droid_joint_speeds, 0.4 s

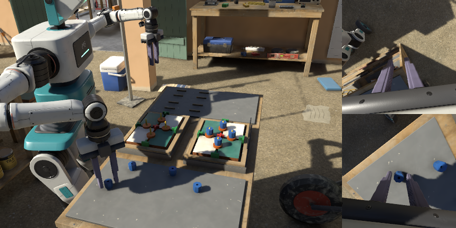R joints 83 98 -91 124 -94 83 -95, 302 -440 35, 0 0 -100, 86 51 0, 38. L joints 103 82 -94 113 95 -98 -6, 377 411 126, 0 0 -100, 60 80 0, 29. Torso joints 366. Camera 556 -1146 659, -6 87 -48, 100 4 -4

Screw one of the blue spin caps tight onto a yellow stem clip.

[-0.03, -0.01, -0.03, -0.01, -0.03, -0.05, 0.00, 1.00, 0.00, 0.00, 0.00, 0.00, 0.00, 0.00, 0.00, 0.77, 0.000]
